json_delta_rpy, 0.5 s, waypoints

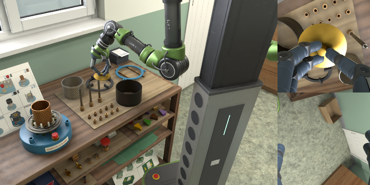R 211 -216 226, 55 3 -84, 84 5 55, 126, tips 0 -75 146, 12 74 147, -12 74 147. L 303 435 246, 0 -1 -100, 4 100 -1, 2, tips 0 11 145, 12 -12 147, -12 -6 146. Base. Camera -818 644 909, 77 -29 -57, -33 -94 3

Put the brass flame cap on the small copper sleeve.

{"right": {"position": {"x": 0.1, "y": 0.3, "z": 0.0}, "index": {"index_x": 0.0, "index_y": -0.1, "index_z": 0.0}, "middle": {"middle_x": 0.0, "middle_y": -0.1, "middle_z": 0.0}}, "left": {"position": {"x": -79.5, "y": 193.8, "z": -0.5}, "rotation": {"roll": 0.6, "pitch": 0.0, "yaw": 4.4}, "grip": 0.00, "thumb": {"thumb_x": 0.0, "thumb_y": -11.0, "thumb_z": -4.2}, "index": {"index_x": 0.0, "index_y": 13.9, "index_z": -6.0}, "middle": {"middle_x": 0.0, "middle_y": 4.5, "middle_z": -2.0}}}
